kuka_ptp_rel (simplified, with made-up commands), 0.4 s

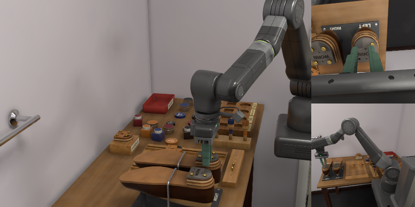R joints -70 51 56 0 74 70, 339 575 202, 0 -1 -100, 0 100 -1, 19. Torso joints 489. Base. Camera 128 1652 783, 30 -89 -35, -95 -30 -4

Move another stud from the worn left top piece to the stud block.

PTP_REL {A1 -0.31, A2 3.62, A3 -2.58, A4 0.01, A5 -1.07, A6 0.31}
